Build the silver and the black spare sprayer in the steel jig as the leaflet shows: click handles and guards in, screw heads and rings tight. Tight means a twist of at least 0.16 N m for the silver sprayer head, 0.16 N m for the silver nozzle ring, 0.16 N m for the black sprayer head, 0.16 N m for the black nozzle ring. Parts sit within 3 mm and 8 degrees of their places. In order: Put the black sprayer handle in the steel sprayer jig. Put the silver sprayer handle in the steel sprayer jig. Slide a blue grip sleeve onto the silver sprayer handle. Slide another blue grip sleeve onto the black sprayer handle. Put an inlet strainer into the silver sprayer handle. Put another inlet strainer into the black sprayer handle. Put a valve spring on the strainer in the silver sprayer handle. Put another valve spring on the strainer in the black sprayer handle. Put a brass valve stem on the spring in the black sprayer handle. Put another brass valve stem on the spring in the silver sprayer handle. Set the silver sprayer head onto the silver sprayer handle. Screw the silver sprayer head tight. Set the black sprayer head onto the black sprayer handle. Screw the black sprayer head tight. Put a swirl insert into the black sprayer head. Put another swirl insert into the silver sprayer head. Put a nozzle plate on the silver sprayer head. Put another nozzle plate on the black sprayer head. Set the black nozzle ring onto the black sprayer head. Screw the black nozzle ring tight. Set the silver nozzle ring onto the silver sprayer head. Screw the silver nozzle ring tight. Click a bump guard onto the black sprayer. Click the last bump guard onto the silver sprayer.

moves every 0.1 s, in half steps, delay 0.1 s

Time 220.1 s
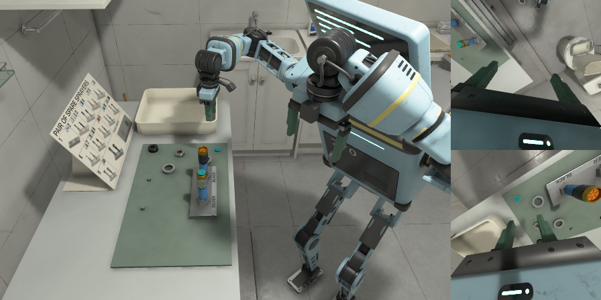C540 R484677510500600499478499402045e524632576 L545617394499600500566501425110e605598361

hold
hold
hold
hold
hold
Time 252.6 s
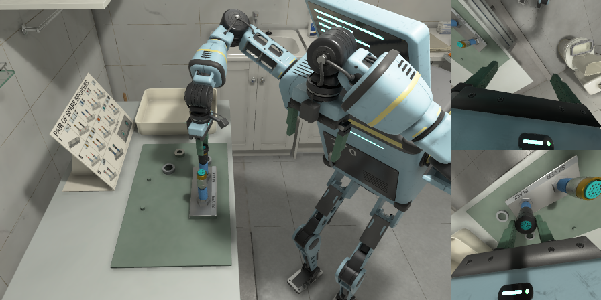C540 R479686473500600499473499404039e503605542 L545616395499600500566501425110e605598361

R496500501501566501500
R497500503500524500500
R499498501499504501500
hold
hold
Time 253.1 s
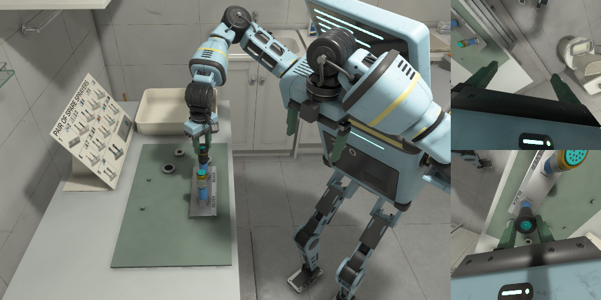C540 R479687473500600498430499428039e505602540 L545617395499600500566501425110e605598361

R497500500501452501510
R497500500501406501507
R499500501500388500500
R500500500500388500500
R500500500500388500500
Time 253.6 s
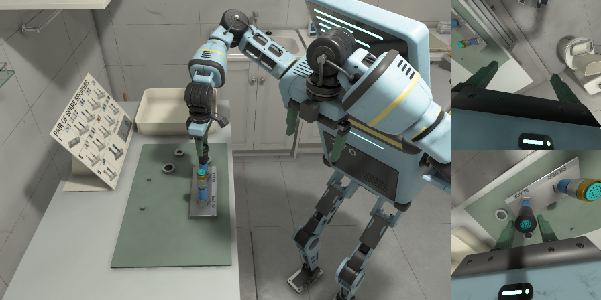C540 R478686473500600499488499401046e503606542 L545616395499600500566501425110e605598361

R501502501501390499500
R500500500500390500500
R500500500500388500500
R500500500500388500500
R500500500501388499500
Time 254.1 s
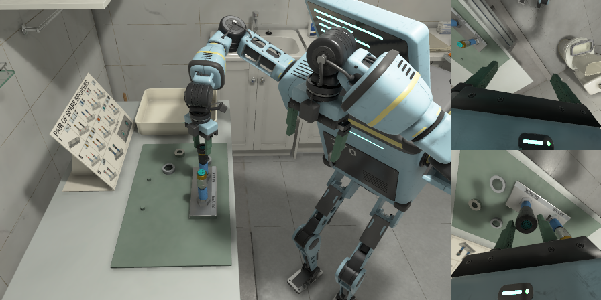C540 R478686473500600499579499439046e502612545 L545616395499600500566501425110e605598361

R500500500500388500500
R500502500500388500500
R500502500500388500500
R500500500500388500500
R500500500500388500500
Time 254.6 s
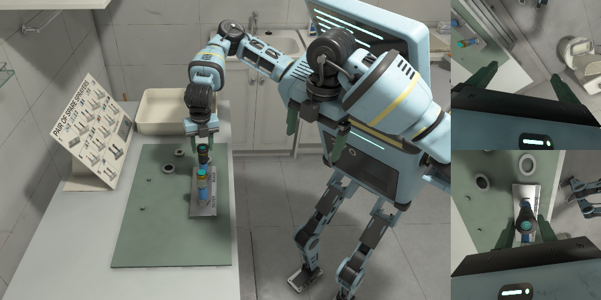C540 R478687473500600499593501538046e501616546 L545616395499600500566501425110e605598361

R500500500500388500500
R500500500500388500500
R500500500500390500500
R500500500500388500500
R500500500500388500500
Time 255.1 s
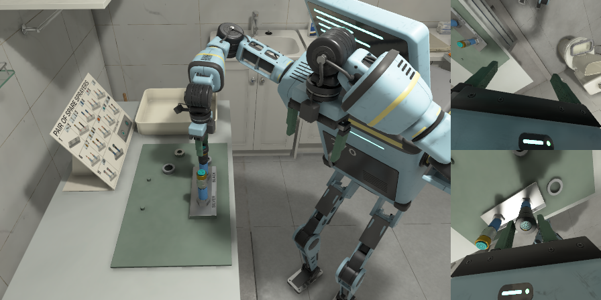C540 R478686473500600498515502599046e500618547 L545616395499600500566501425110e605598361

R500500500500388500500
R500500500500402500489
R500500500500480500500e499508501
R500500500500564500500
R500500500500606500500
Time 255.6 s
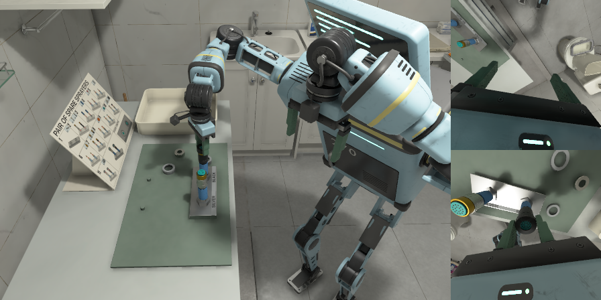C540 R478686473500600499457501590040e500620547 L545617395499600500566501425110e605598361

R500500500500612500500
R500500500500612500495
R500500500500612500500
R500500500500612500500
R500500500500612500500
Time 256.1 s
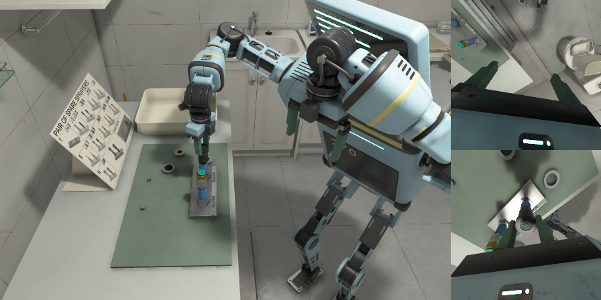C540 R478686473500600499547501588039e500618546 L545616395499600500566501425110e605598361

R500500500500612500500e501494499
R500500500500612500500
R500500500501612501500
R500500500501612501500
R499500501500612500500
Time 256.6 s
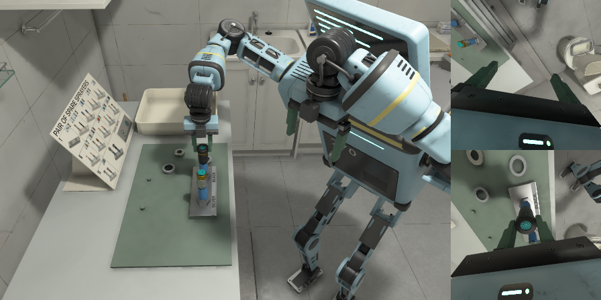C540 R479687473500600499600500494039e501615546 L545616395499600500566501425110e605598361

R497500500500612500500
R497500500501612501500
R497500500500612503500
R497500500500612503500
R497500500501612501500
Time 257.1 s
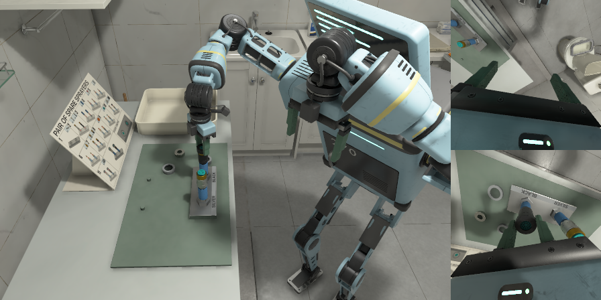C540 R479687473500600498545498411039e502610544 L545616395499600500566501425110e605598361

R497500500501612501500
R497500500501612501500e506480492
R497498500501612501500
R496498501501604501500
R497498503501566501500
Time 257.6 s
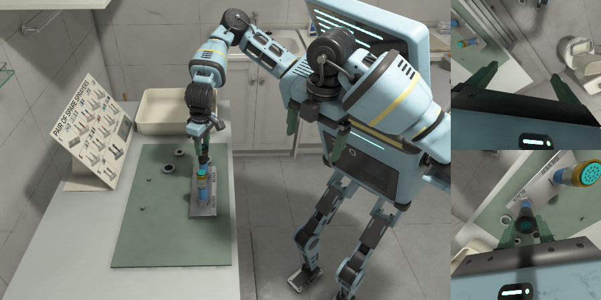C540 R479687473500600498446499416039e504605541 L545616395499600500566501425110e605598361

R499498501501524501500
hold
hold
R499498501501454501510
R499498501501408501507
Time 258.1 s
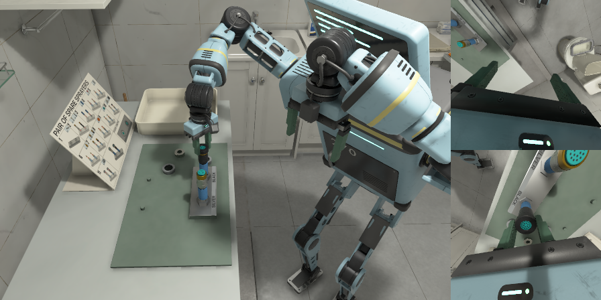C540 R479687473500600498433499426041e504603540 L545617395499600500566501425110e605598361

R499500501501388499500
R500502500501388499500
R500502500500388500500
R500502500500388500500
R500500500500388500500
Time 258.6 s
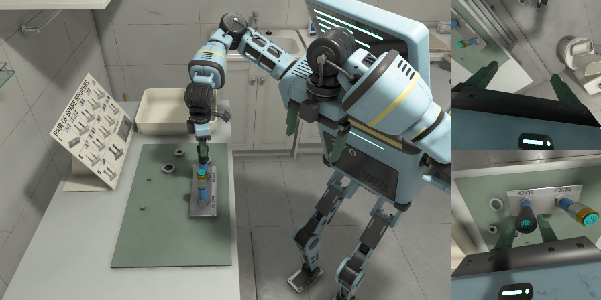C540 R478687473500600498529499404046e502609544 L545617395499600500566501425110e605598361

R500500500500388500500
R500500500500388500500
R500500500501388499500
R500500500500388500500
R500500500500388500500
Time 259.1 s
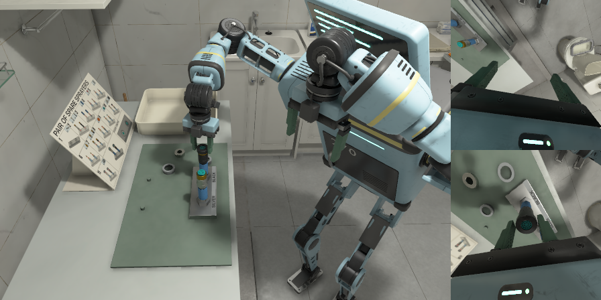C540 R478687473500600499594499467046e501614545 L545616395499600500566501425110e605598361

R500500500500388500500
R500500500500388500500
R500500500500390500500
R501500499500390500500
R500502500500388500500
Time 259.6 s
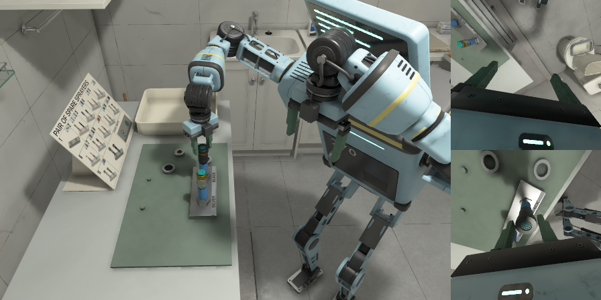C540 R478687473500600499577501564046e500617546 L545616395499600500566501425110e605598361

R500502500500388500500
R500500500500388500500
R500500500500388500500
R500500500500388500500
R500500500500402500489
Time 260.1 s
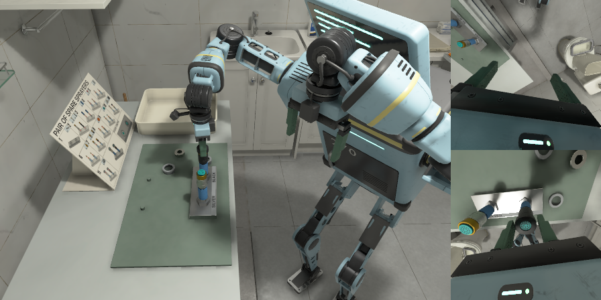C540 R478687473500600499473501596046e500619547 L545616395499600500566501425110e605598361

R500500500500478500500
R500500500500560500500e499502499
R501500501500600500500
R501500501500608500500
R500500500500608500494
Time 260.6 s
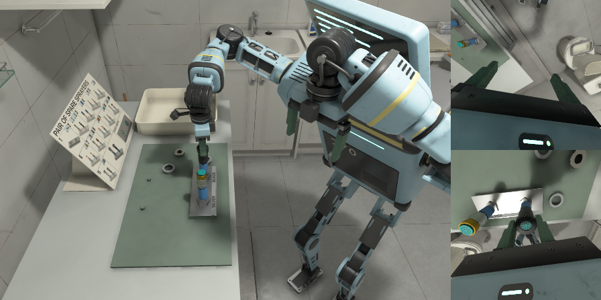C540 R478687473500600499494501600040e500620547 L545616395499600500566501425110e605598361

R500500500500608500500
R500500500500608500500
R500500500500608500500
R500500500500608500500
R500500500500612500500e501494499
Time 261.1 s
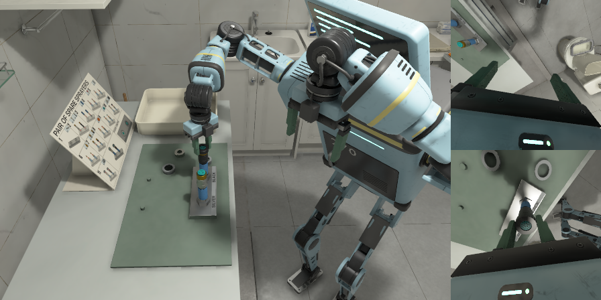C540 R479687473500600499580501560041e500617546 L545617395499600500566501425110e605598361

R500500500501612501500
R499500501500610500500
R500500500500610500500
R499500499500612500500
R497500500500612500500
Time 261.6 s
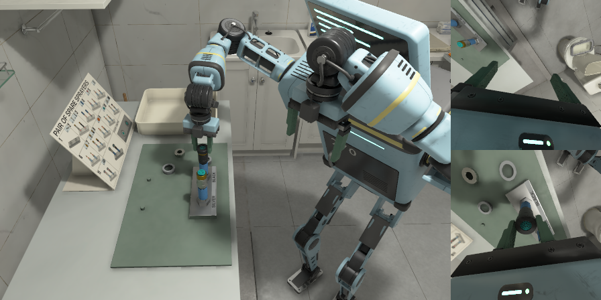C540 R479687473500600499593500464040e501614545 L545616395499600500566501425110e605598361

R499500501500610500500
R499500501501610501500
R499500501501608501500
R499500501499596501500
R499500501500582500500
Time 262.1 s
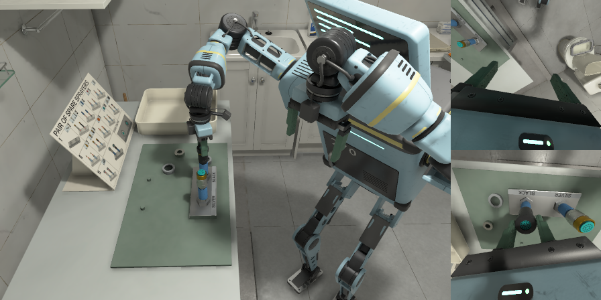C540 R479687473500600499531499405041e502609543 L545617395499600500566501425110e605598361

R500500500501560501500
R499500501501542501500
R500500500500526500500
hold
hold
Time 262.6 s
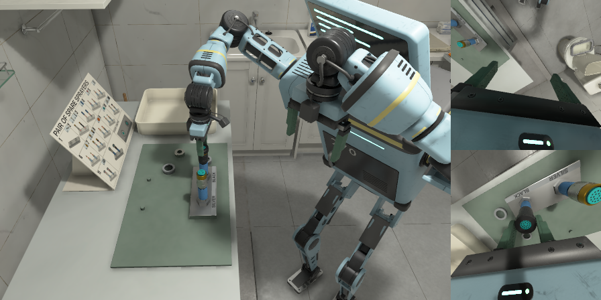C540 R478687473500600499482499402040e503606542 L545617395499600500566501425110e605598361

R500500500500516500500
R500500500500528500500
R500500500500522500500
hold
hold
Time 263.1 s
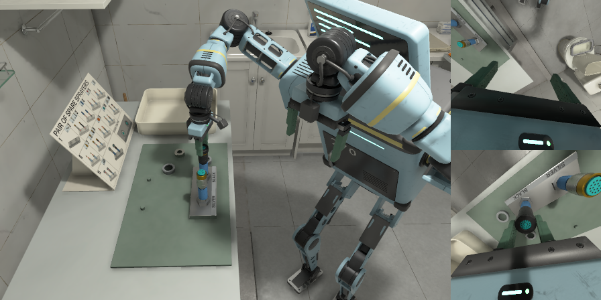C540 R478687473500600499470499405040e503606542 L545616395499600500566501425110e605598361

R500500500500504500522
hold
hold
hold
R500500500500500500500
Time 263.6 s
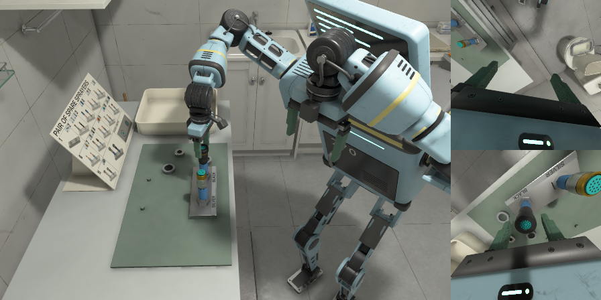C540 R478687473500600499468499405061e503605542 L545616395499600500566501425110e605598361

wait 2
R499484501500494500500
R497468506500486500500
R493464510500484500500
R491470514500484500500
R485476519500484500500
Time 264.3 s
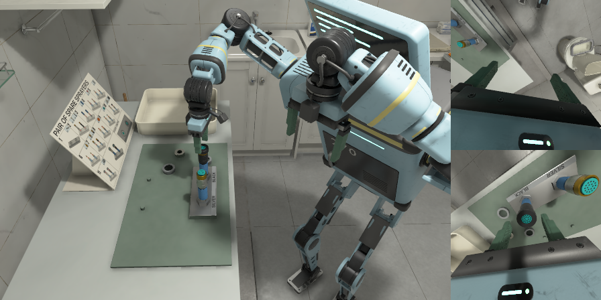C540 R478682474500600499476499403061e505605544 L545616395499600500566501425110e605598361

R479482527500482500500
R467492547501476499500
R456504562501468499500
R450520567500462500500
R452532566500462500500
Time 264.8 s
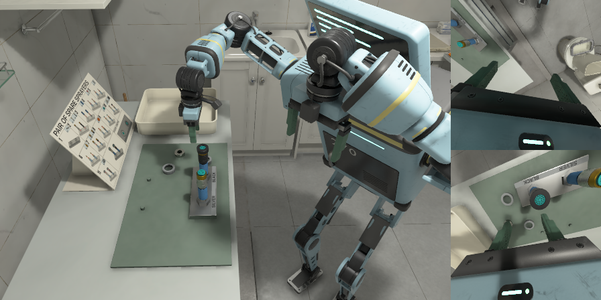C540 R470678484500600499497499400061e506611552 L545617395499600500566501425110e605598361

R455544563501462501500
R459550559501462501500e502568531
R461558555500462500500
R464564549500462500500
R470564541501464501500
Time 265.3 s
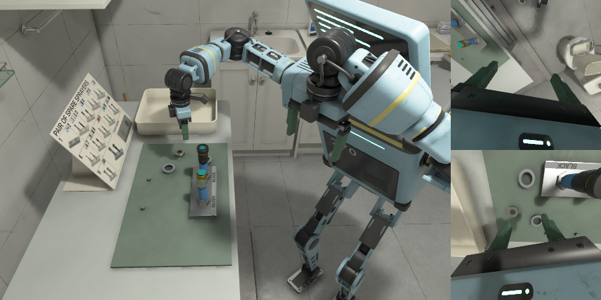C540 R459688499500600498529498404061e507629561 L545616395499600500566501425110e605597361

R477558532501468501500
R482558525500472500500
R486558521500472500500
R488560516501472501500
R491560511501474501500
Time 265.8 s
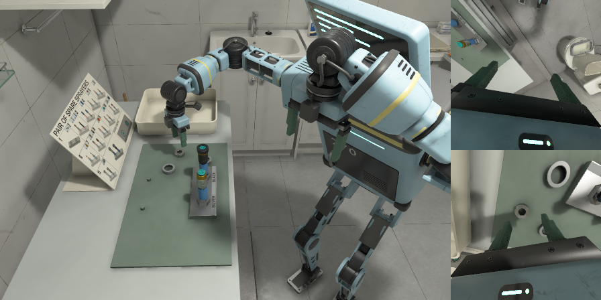C540 R452707509500600498559498419061e507637562 L545616395499600500566501425110e605597361

R494546505500480500500
R499530501499486501500
R500514500
R500504500500498500500
hold
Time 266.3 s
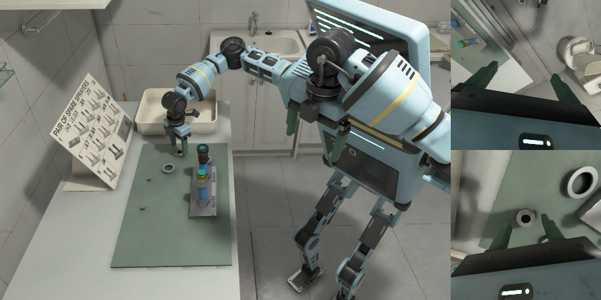C540 R451717510499600498571499430061e505637560 L545617395499600500566501425110e605597361

hold
hold
hold
R500514500
R500528500500498500500
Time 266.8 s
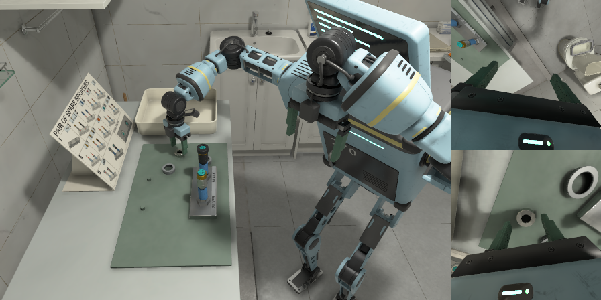C540 R451717510499600498571499430061e505636560 L545616395499600500566501425110e605597361

R500530500
R500522500
R500512500
hold
hold
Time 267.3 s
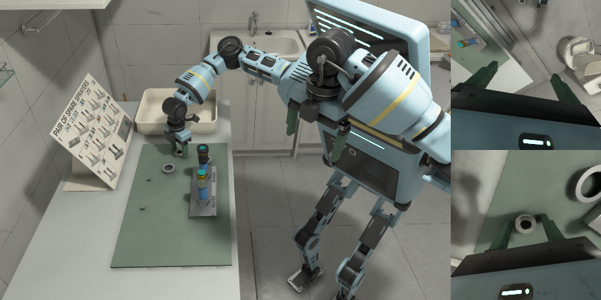C540 R451723510499600498572499431061e503635557 L545616395499600500566501425110e605597361

R500500500500500500474
hold
hold
hold
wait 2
R500486500500492500495
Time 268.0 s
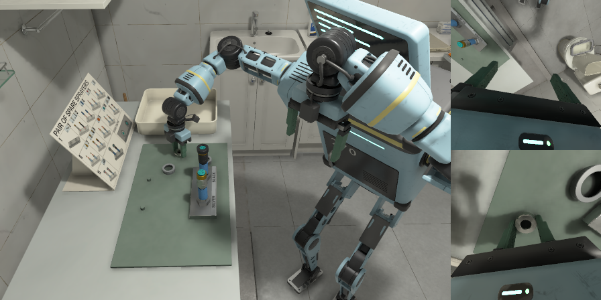C540 R451723510499600498572499431040e503635557 L545616395499600500566501425110e605597361

R501466499500486500500
R505442493500476500500
R508424488500468500500
R508416479501464499500
R511418474500462497500
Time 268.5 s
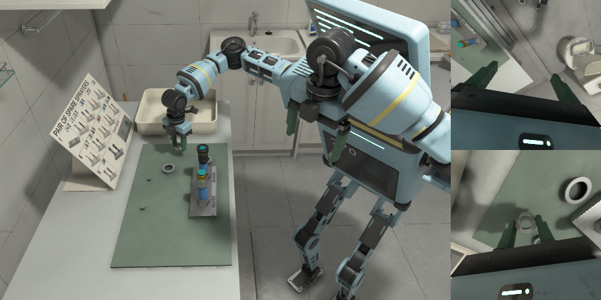C540 R451712509499600498583500444040e506637561 L545616395499600500566501425110e605597361

R514420465500462497500
R517426457500464500500
R521430449500464500500
R524436443500464500500
R527444437500462500500
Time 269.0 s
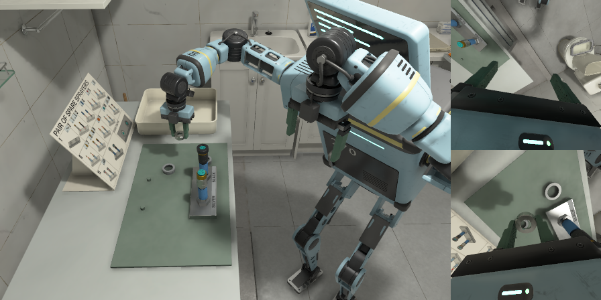C540 R456691499500600498597500475040e505626558 L545616395499600500566501425110e605597361

R528450433500462500500
R529458428499464499500
R530464426499464499500
R533470424500462500500
R533474421499462501500
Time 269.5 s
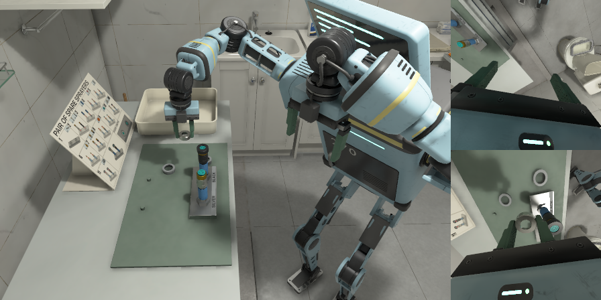C540 R463679483500600499600500507040e503612547 L545616395499600500566500425110e605597361

R532482419497464500500
R535488419499464499500
R535494419500462500500
R533502421499464501500
R532510425497466500500
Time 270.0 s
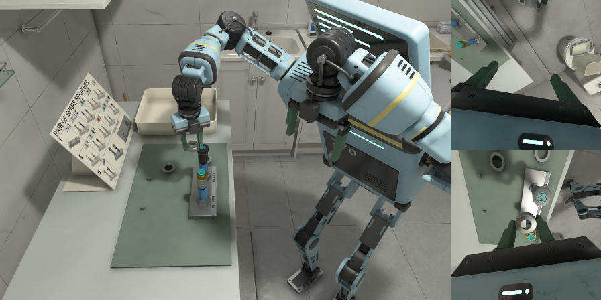C540 R473674460500600499590500544040e500603530 L545616395499600500566500425110e605597361

R527516435499468499500
R519520453500476500500
R513520472500484500500
R508518485499490501500
R505516493500492500500
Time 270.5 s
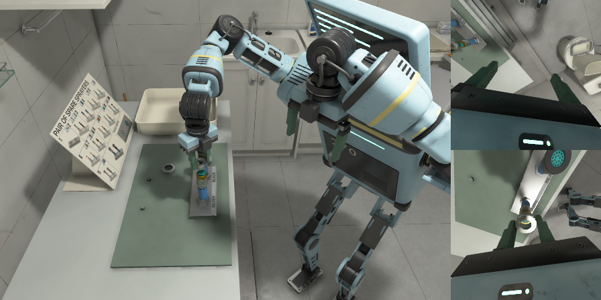C540 R479678445500600499576500565040e497602517 L545617395499600500566501425110e605597361

R501510499
R499504499
hold
hold
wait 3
R500504500
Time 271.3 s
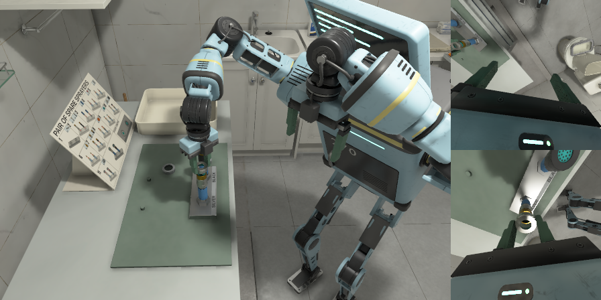C540 R479680444500600499573500568040e496603515 L545616395499600500566501425110e605597361

R500510500499500501500
R500516500
R499516501
R499512501
R500508500
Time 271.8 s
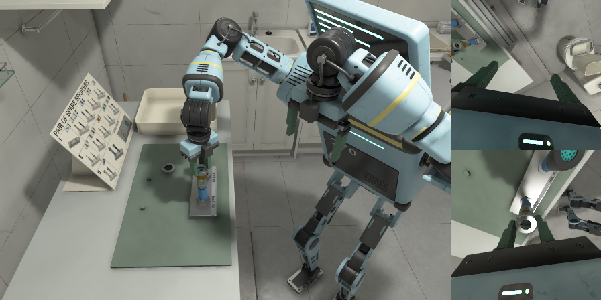C540 R479683444500600498573501568040e496604515 L545617395499600500566501425110e605597361

R501504499
R503502497
R503502500
R498500504
R497500503
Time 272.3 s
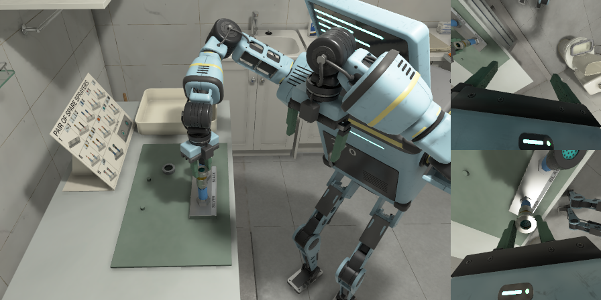C540 R480684444500600498573501568040e496604515 L545617395499600500566501425110e605597361

R496502498
R499502499
R500502500
hold
hold
R500504500
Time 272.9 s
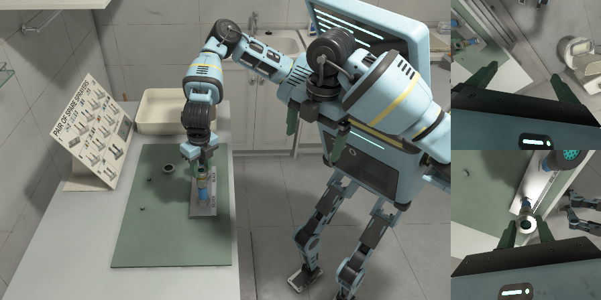C540 R479685444500600498573501568040e495605515 L545616395499600500566501425110e605597361

R500506500501506501500
R500506500501542501500e497506500
R500506500500580500500
R500506500500598500500e499504501
R500506500500602500500e497506503
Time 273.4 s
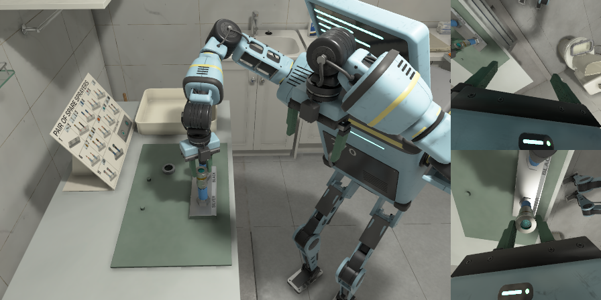C540 R479685444500600499594501535040e495605515 L545617395499600500566501425110e605598361

R499506501499604501500
R500506500499604501500e499502501
R500506500500604500500
R499506501500602500500e499504501
R499506501500602500500e499504501
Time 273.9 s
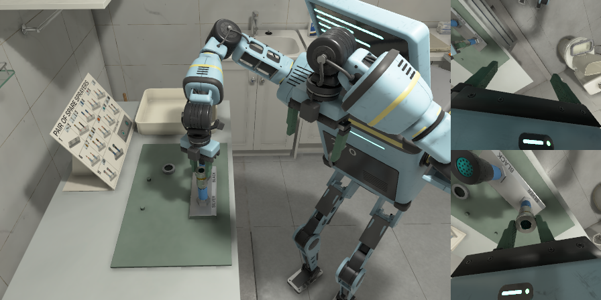C540 R479685444500600499583500444040e495605515 L545616395499600500566501425110e605598361

R499506501500604500500
R500506500500604500500e499502501
R500506500499604501500
R499506501499602501500e497506503
R499506501500602500500e497506503
